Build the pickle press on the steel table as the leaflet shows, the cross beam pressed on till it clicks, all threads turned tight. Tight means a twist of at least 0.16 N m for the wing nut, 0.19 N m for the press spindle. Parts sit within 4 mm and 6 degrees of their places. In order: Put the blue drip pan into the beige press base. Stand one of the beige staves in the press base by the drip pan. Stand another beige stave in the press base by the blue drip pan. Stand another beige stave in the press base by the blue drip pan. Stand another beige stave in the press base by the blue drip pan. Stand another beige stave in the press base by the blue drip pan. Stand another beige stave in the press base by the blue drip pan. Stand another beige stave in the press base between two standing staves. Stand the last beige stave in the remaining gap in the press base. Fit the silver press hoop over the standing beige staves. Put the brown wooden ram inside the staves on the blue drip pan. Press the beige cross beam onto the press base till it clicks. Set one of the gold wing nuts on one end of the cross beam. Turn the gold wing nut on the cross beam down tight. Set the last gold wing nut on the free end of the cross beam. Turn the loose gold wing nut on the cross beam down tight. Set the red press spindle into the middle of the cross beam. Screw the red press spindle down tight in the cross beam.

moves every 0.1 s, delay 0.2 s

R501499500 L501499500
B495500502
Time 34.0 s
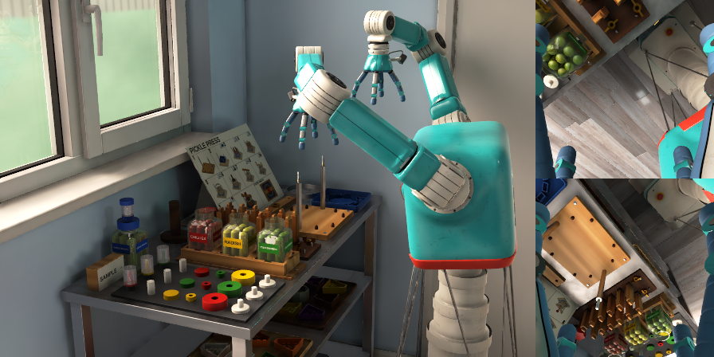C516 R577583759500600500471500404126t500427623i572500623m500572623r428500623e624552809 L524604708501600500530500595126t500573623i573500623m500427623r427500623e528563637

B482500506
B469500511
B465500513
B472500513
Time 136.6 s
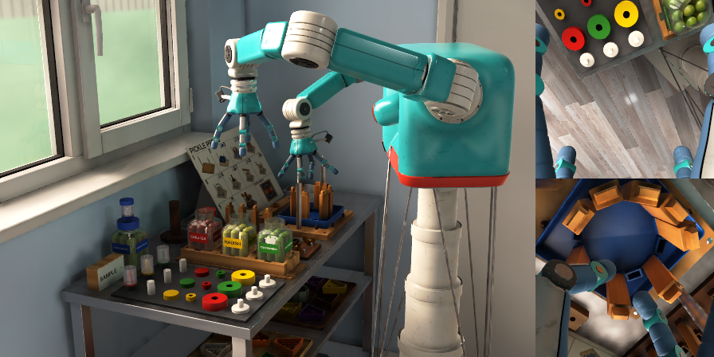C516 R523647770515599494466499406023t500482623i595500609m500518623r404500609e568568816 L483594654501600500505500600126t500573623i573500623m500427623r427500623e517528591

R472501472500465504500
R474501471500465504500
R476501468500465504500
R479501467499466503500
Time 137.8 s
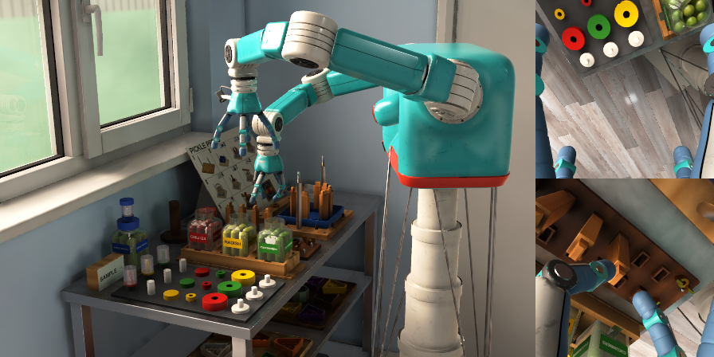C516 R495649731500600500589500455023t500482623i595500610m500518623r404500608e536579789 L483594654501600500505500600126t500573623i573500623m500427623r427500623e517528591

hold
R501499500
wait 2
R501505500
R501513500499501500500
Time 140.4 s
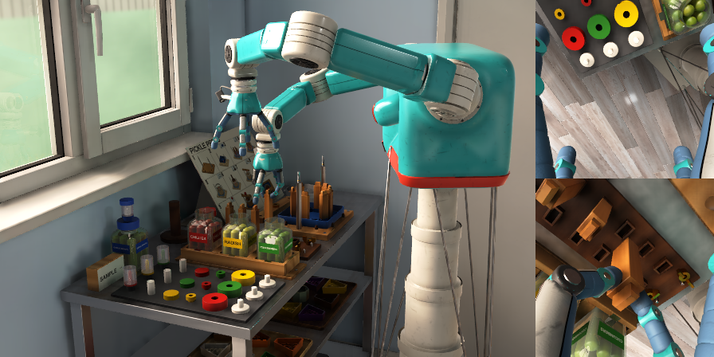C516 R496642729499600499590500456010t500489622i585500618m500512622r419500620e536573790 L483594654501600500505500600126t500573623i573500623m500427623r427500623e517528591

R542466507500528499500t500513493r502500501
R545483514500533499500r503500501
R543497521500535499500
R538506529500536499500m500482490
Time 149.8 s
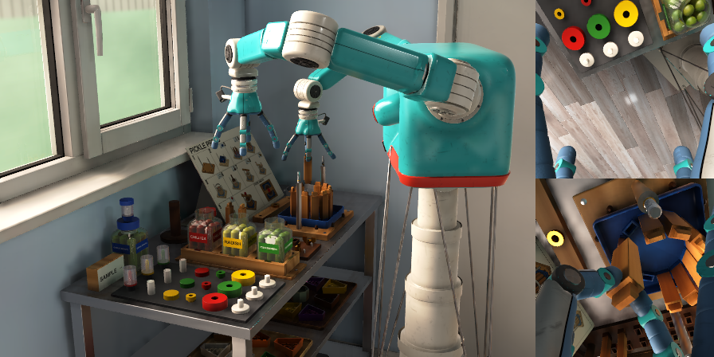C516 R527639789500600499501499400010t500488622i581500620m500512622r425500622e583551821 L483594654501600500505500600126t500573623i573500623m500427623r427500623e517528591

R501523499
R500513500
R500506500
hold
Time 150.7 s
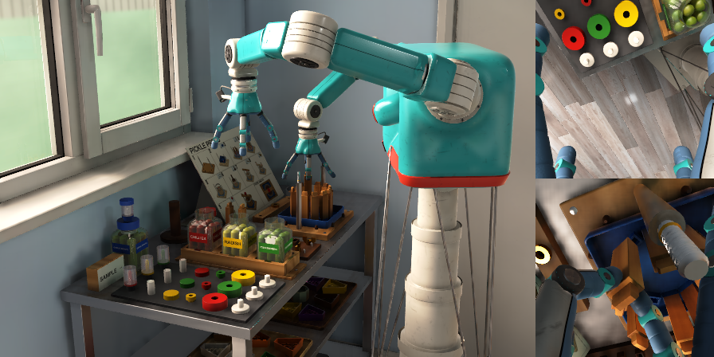C516 R527650789500600500502500400010t500489622i581500620m500512622r425500622e580559820 L483594654501600500505500600126t500573623i573500623m500427623r427500623e517528591

R501508497
R501510499
R501511500
R500507500
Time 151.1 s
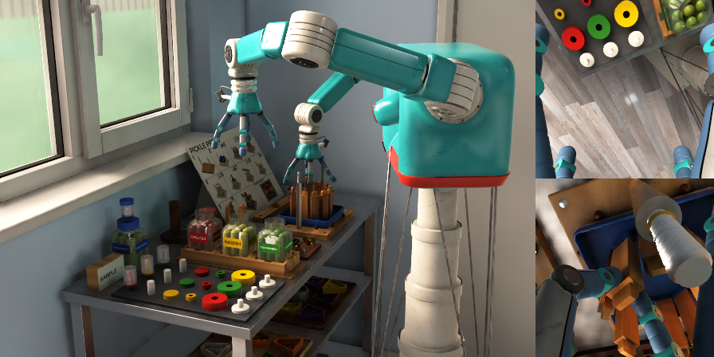C516 R527654786500600500507500400010t500489622i581500620m500512622r425500622e578562820 L483594654501600500505500600126t500573623i573500623m500427623r427500623e517528591

R500501500
hold
hold
Rt500506497i502500499m500490495
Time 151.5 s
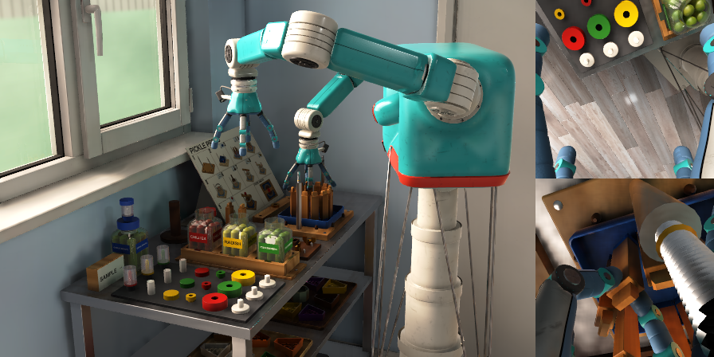C516 R527657786500600500507500400010t500489622i581500620m500512622r425500622e578564820 L483594654501600500505500600126t500573623i573500623m500427623r427500623e517528591

Rt500501500i501500500m500499500
Rt500499500m500501500
Rt500498500m500503500
Rt500497499i499500500m500503499
Ri501500500r499500499
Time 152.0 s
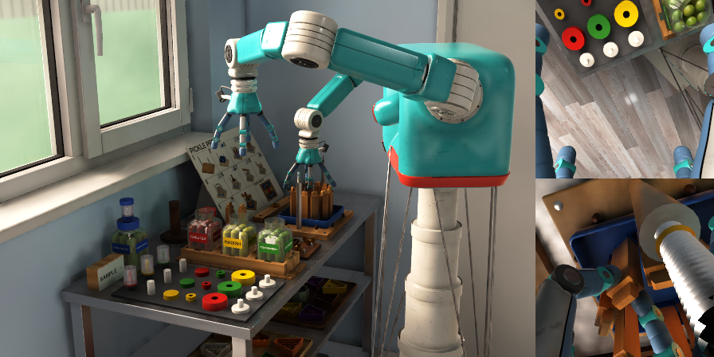C516 R527657786500600500507500400015t500486623i581500620m500515623r425500622e578564820 L483594654501600500505500600126t500573623i573500623m500427623r427500623e517528591

Rt500497500i506500496m500502500r491500496
Ri511500493m500502501r486500492
R501496500t500498501i512500492r487500492
R501490500r491500494
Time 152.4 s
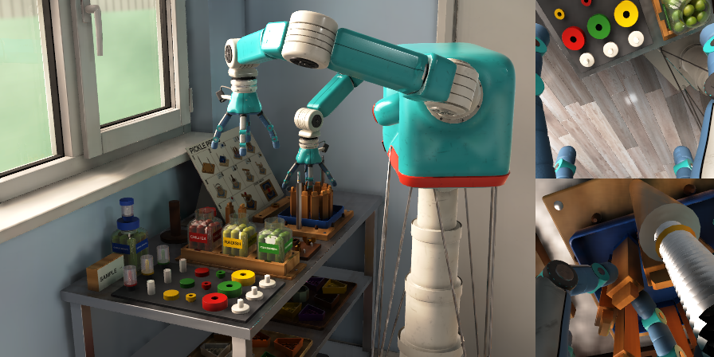C516 R527657786500600500507500400020t500483622i586500617m500517622r417500618e578564820 L483594654501600500505500600126t500573623i573500623m500427623r427500623e517528591

R501483500i505500496r492500493
R500478500t500499500m500501500r494500495
R493477494500496500500i503500497
R482478482500488500500i503500497r498500498
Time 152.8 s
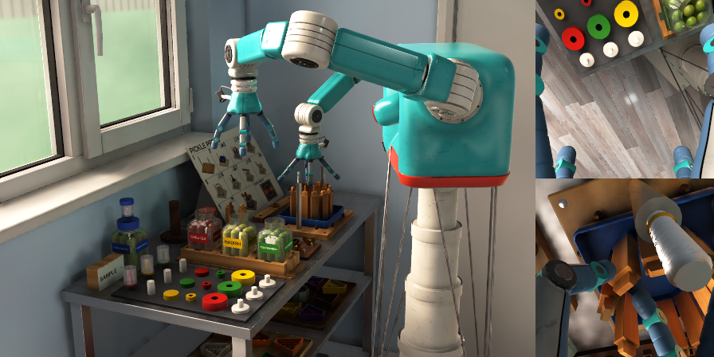C516 R527651786500600500507500400022t500482623i593500611m500518623r407500612e579560820 L483594654501600500505500600126t500573623i573500623m500427623r427500623e517528591

R471484472500482500500r497500497e471508491
R463493465500478500500i502500498
R460500461500476499500
R460503461500476500500
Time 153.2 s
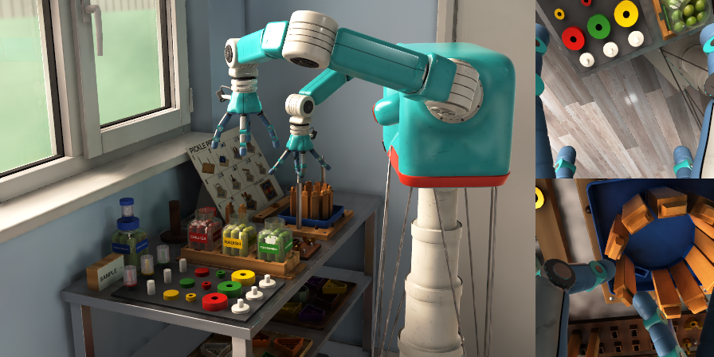C516 R516645775499600500532500405023t500481623i593500611m500518623r407500612e568563817 L483594654501600500505500600126t500573623i573500623m500427623r427500623e517528591

R460504461500475500500i502500498
R460504461500475500500
R460504462500476500500i502500498
R460504462500476500500i504500496
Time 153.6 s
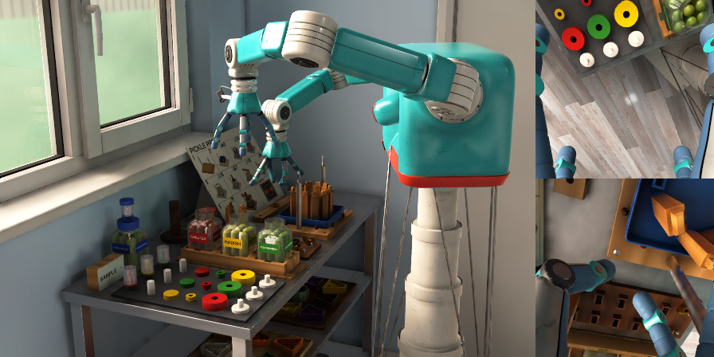C516 R498647758500600500564500423024t500481623i592500612m500518623r407500612e549572804 L483594654501600500505500600126t500573623i573500623m500427623r427500623e517528591

R463503464500477501500
R467502468500479501500
R475502476500484501500
R484501484500489500500
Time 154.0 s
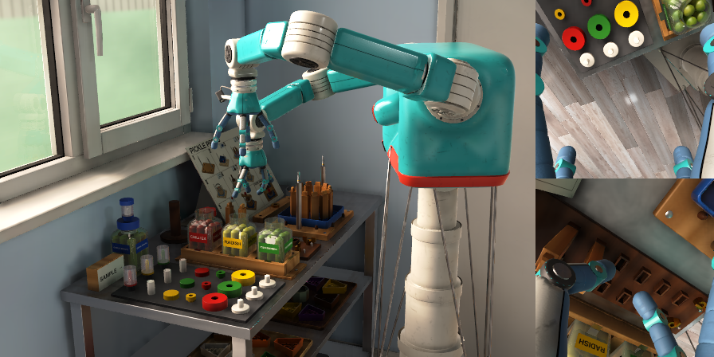C516 R481649742500600500586500450024t500481623i592500612m500518623r407500612e535577788 L483594654501600500505500600126t500573623i573500623m500427623r427500623e517528591

R491500491500494500500
hold
hold
hold
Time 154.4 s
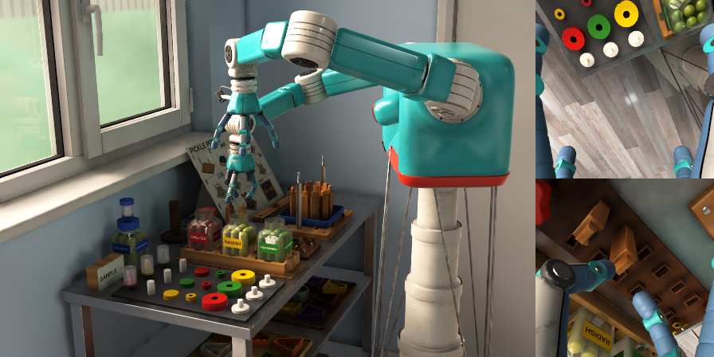C516 R476650737501600500591499459024t500481623i592500612m500518623r407500612e531578781 L483594654501600500505500600126t500573623i573500623m500427623r427500623e517528591

hold
R501505500500500501500
R501513500
R501517500
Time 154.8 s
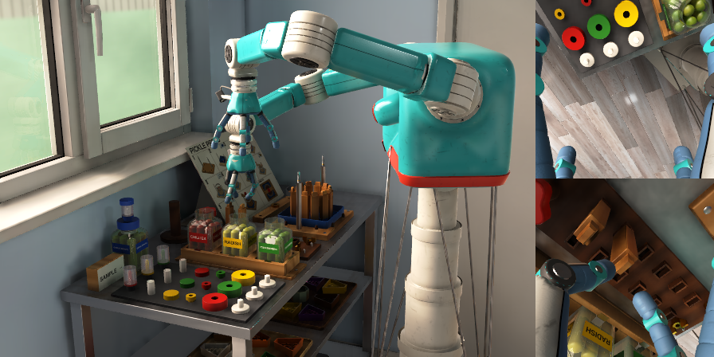C516 R476650737500600500591500459024t500481623i592500612m500518623r407500612e531578781 L483594654501600500505500600126t500573623i573500623m500427623r427500623e517528591

R501517500499501501500
R501514500
R501510500500500501500t500504500m500497500
R500505500m500496500
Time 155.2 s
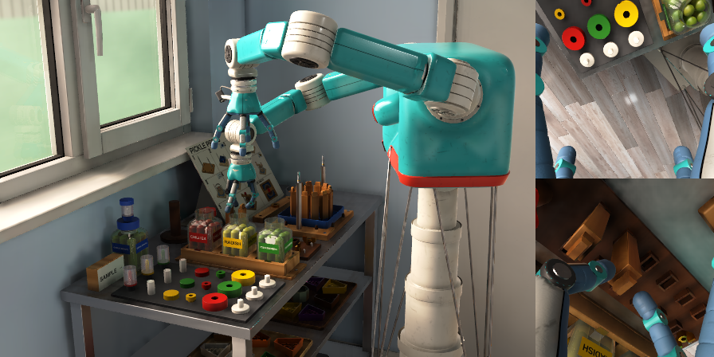C516 R476658738499600499591501458024t500481623i592500612m500518623r407500612e532583780 L483594654501600500505500600126t500573623i573500623m500427623r427500623e517528591

Rt500504500m500496500
R500498500t500501500m500499500
Rt500508496i503500497m500488494r498500498
Rt500502500i504500496m500498500r497500497
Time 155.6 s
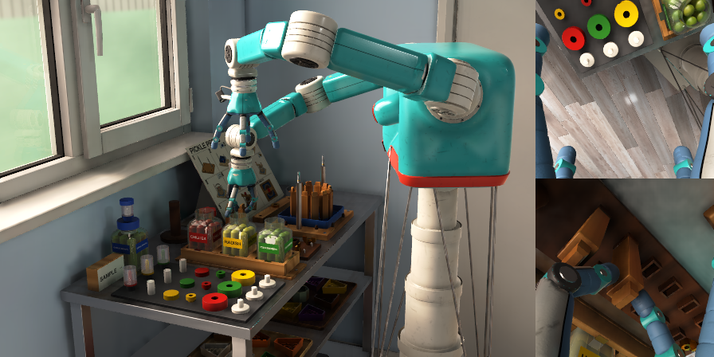C516 R476660738499600500591501459016t500485623i592500612m500515623r407500612e532583779 L483594654501600500505500600126t500573623i573500623m500427623r427500623e517528591

Rt500507497i503500497m500489495r497500498
R501497500t500516490i501500499m500477485r499500499
R501492500t500521485i498500502m500470477r503500502e498493502
R501486500t500519487i496500503m500474481r505500504
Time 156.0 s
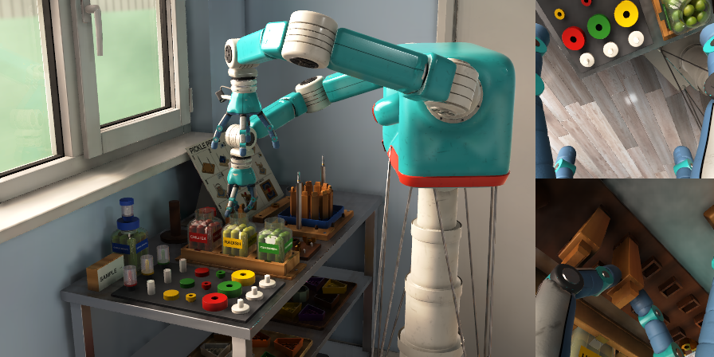C516 R476660738499600500591501459010t500488622i591500613m500512622r407500611e532583779 L483594654501600500505500600126t500573623i573500623m500427623r427500623e517528591

R501482500t500518489i496500503m500475483r505500504
R501480501500502500500t500517489r506500504
R504479509500510500500i497500502m500474482r506500504
R509480518500520500500r505500503
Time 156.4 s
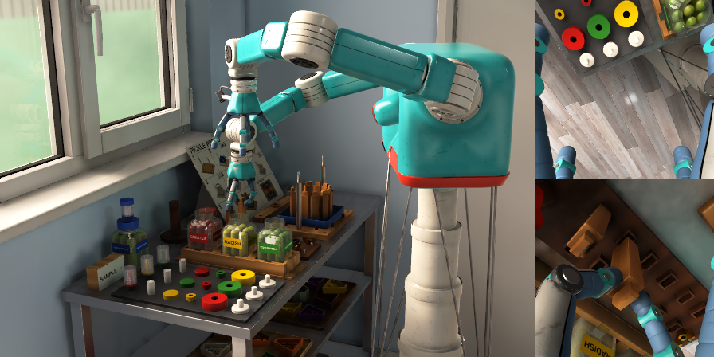C516 R476653738498600500591501458010t500489622i587500616m500512622r412500616e531579781 L483594654501600500505500600126t500573623i573500623m500427623r427500623e517528591

R513480524500528500500m500475482r505500503
R516481525500533500500i498500501r505500503
R518483523500534500500
R519484522500534500500i497500501r503500501
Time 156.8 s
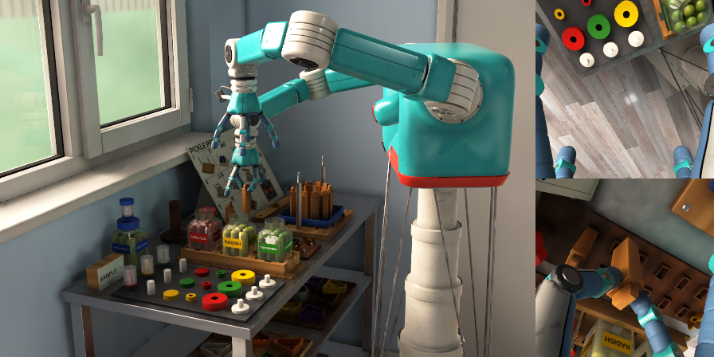C516 R481645747498600500568501426010t500489622i584500618m500512622r418500619e537575791 L483594654501600500505500600126t500573623i573500623m500427623r427500623e517528591

R521485520500535500500i497500502
R522485517500535500500i496500502r502500501e517487520
R524484515499535500500i496500502r503500501e518487519
R525484512499535500500i498500501
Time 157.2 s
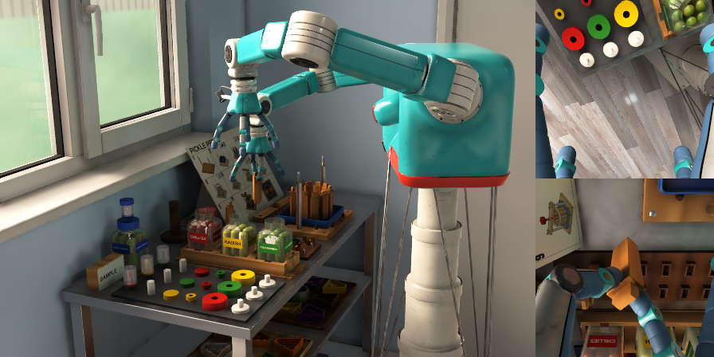C516 R489639756499600501522501402010t500489622i581500620m500512622r422500621e545570801 L483594654501600500505500600126t500573623i573500623m500427623r427500623e517528591

R527485510500535500500i498500501
R528486508500535499500
R529488505499535500500
R530490503499535500500
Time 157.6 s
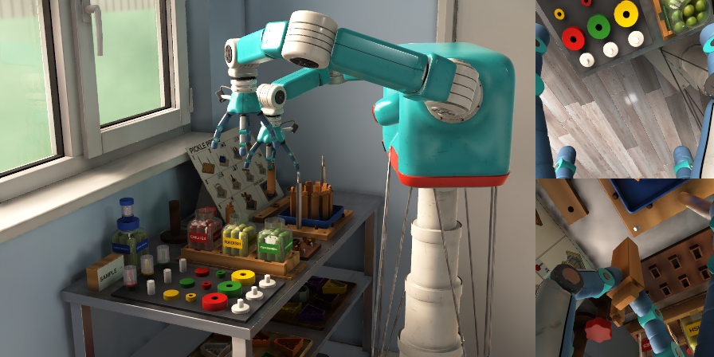C516 R501633761499600501470500405010t500489622i578500621m500512622r425500622e554566809 L483594654501600500505500600126t500573623i573500623m500427623r427500623e517528591

R530497501500533500500
R528506499500530500500
R517519499500518500500
R506530500
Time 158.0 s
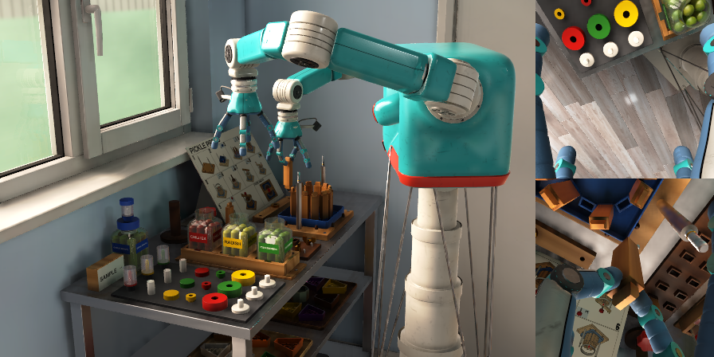C516 R513632761499600500428500430010t500489622i577500621m500512622r425500622e562564814 L483594654501600500505500600126t500573623i573500623m500427623r427500623e517528591

R501534500
R500531500e496514496
R501522499
R501513500
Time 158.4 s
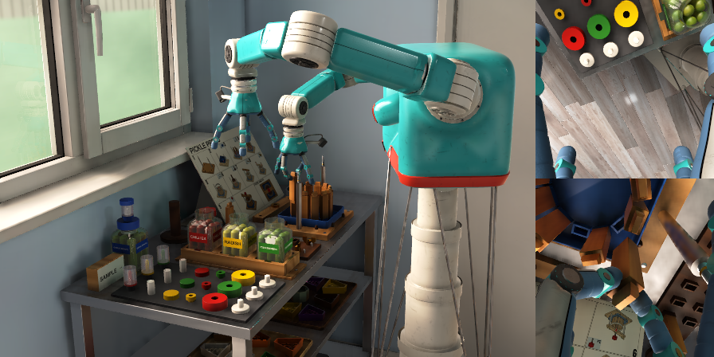C516 R515646761500600500425500434010t500489622i577500621m500512622r425500622e561571813 L483594654501600500505500600126t500573623i573500623m500427623r427500623e517528591

R501506500
hold
hold
hold
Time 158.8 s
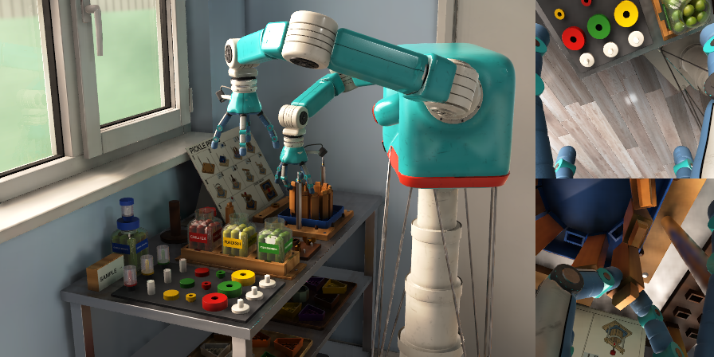C516 R515650761500600500425500434010t500489622i577500621m500512622r425500622e561573812 L483594654501600500505500600126t500573623i573500623m500427623r427500623e517528591

R504501503500504500500
R508503505499508501500
R508504505499507501500
R505504503500504500500
R502505501500502500500
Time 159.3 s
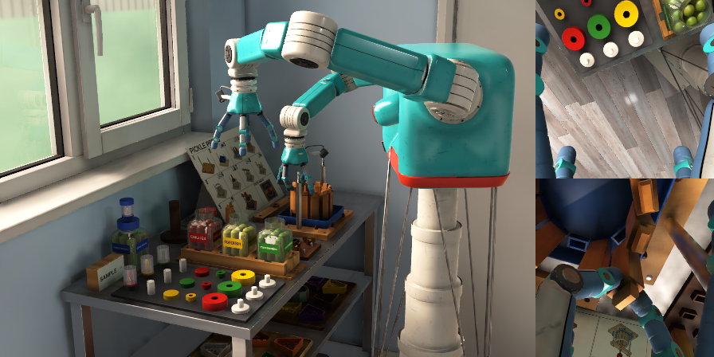C516 R516651762499600500420499440010t500489622i577500621m500512622r425500622e563573813 L483594654501600500505500600126t500573623i573500623m500427623r427500623e517528591

R501506500
R501509500
R501510500
R501506500
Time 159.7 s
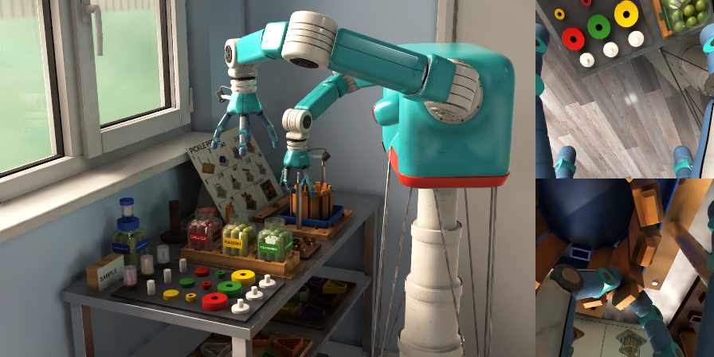C516 R517654763499600500419499442010t500489622i577500621m500512622r425500622e563575813 L483594654501600500505500600126t500573623i573500623m500427623r427500623e517528591

hold
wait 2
Rt500509495m500486492
Rt500501500m500499500
Rt500499500m500501500
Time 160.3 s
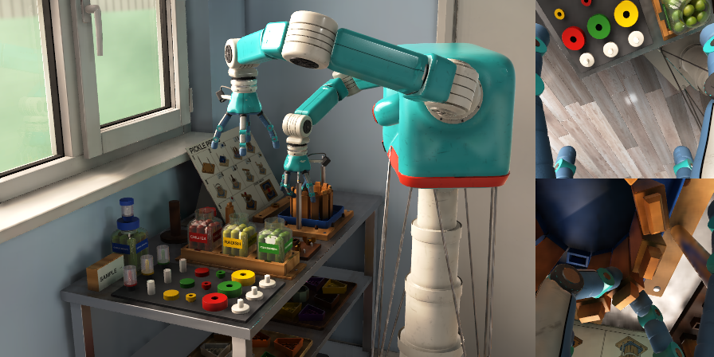C516 R517657763499600500419499442010t500488622i577500621m500512622r425500622e563576813 L483594654501600500505500600126t500573623i573500623m500427623r427500623e517528591

Rt500498500m500502500
Rt500498499m500502499
hold
hold
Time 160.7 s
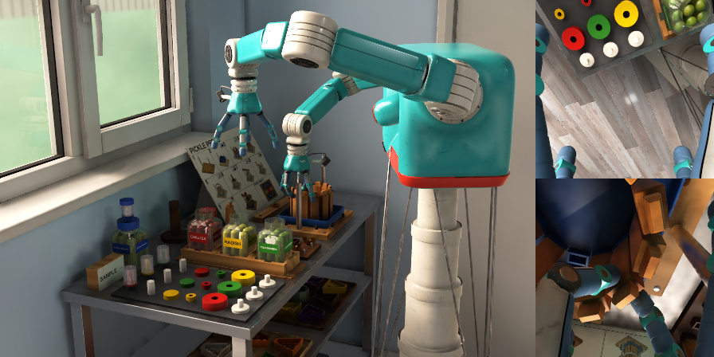C516 R517657763499600500419499442015t500486622i577500621m500515622r425500622e563576813 L483594654501600500505500600126t500573623i573500623m500427623r427500623e517528591

Rt500498501i508500496m500502501r491500496
R501496499t500497501i511500493m500502501r486500492
R501490499t500497501i513500491m500503501r486500492
R500484500t500498501m500502501r489500492
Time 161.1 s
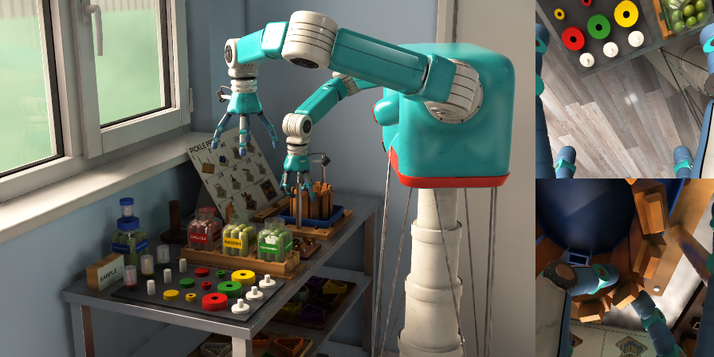C516 R517657763499600500419499442019t500484622i585500618m500516622r417500618e563576813 L483594654501600500505500600126t500573623i573500623m500427623r427500623e517528591

R500479500i507500495r492500494
R499471497500502500500
R496462493500504500500
R487462484500510500500i503500497r497500497
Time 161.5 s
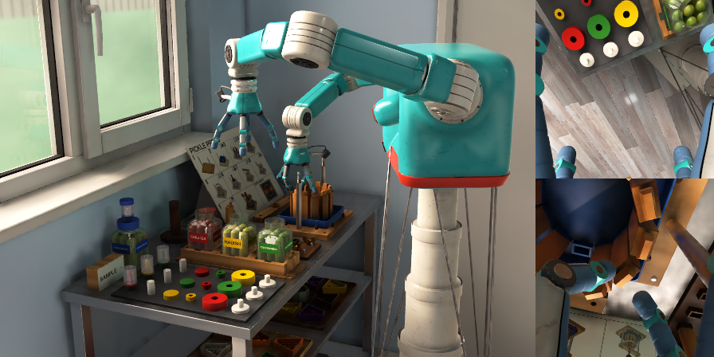C516 R517648762499600500418499443023t500482623i590500614m500518623r407500611e564571814 L483594654501600500505500600126t500573623i573500623m500427623r427500623e517528591

R476469473500518500500i503500497
R466482467500523500500i503500497
R460496467500526500500r497500497
R456506472500528500500
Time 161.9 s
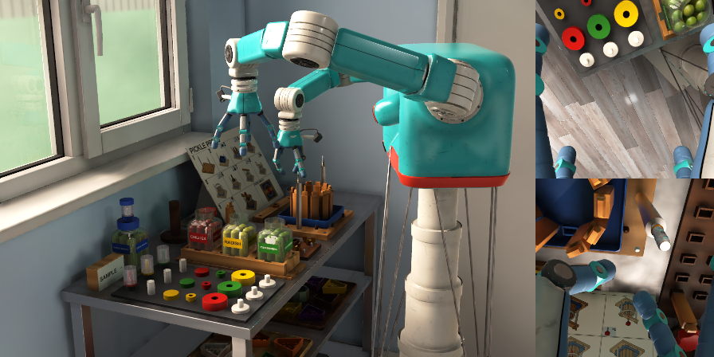C516 R507635752499600500407499464023t500482623i591500613m500518623r406500611e553570808 L483594654501600500505500600126t500573623i573500623m500427623r427500623e517528591

R454513478500529500500
R452516485500528500500e471513464
R451517491500527501500
R454516496500525501500
